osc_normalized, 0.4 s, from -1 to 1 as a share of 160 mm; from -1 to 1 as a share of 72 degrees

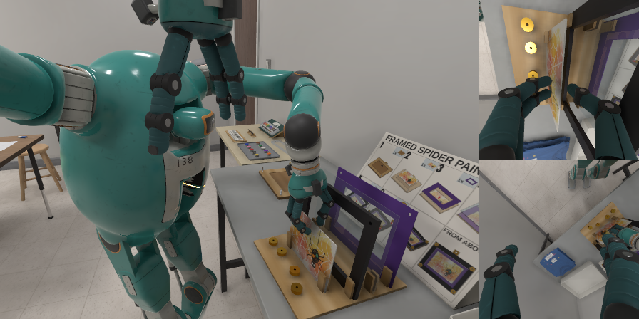R 370 -286 1195, 0 0 -100, 0 100 0, 126, tips 0 -75 146, 12 74 147, -12 74 147. L 462 13 892, 15 14 -98, 71 68 21, 23, tips 0 21 145, 12 -20 146, -12 -20 146. Base. Camera 536 -536 1264, -40 84 -37, 90 43 -1

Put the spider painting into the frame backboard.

[0.000, 0.000, 0.000, 0.000, 0.000, 0.000, -1.00, 0.000, 0.000, 0.000, 0.000, 0.000, 0.000, 0.000, 0.000, 0.000, -0.001, -0.001, -0.011, 0.000, 0.000, 0.000, 0.75, 0.000, -0.029, -0.005, 0.000, 0.027, -0.003, 0.000, 0.027, -0.003, 0.000, 0.000, 0.000]
